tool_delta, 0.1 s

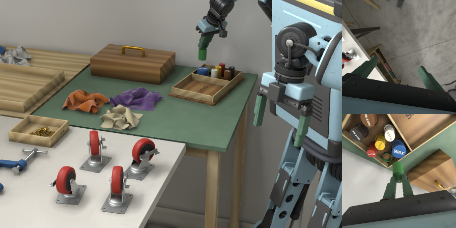R 134 748 2143, -28 89 35, -80 -2 -60, 17. L 244 594 1127, -12 99 -8, 62 1 -78, 110. Base. Camera 1748, 0 44 90, 100 -1 0

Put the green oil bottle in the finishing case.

R508469525502500504493 L500500500
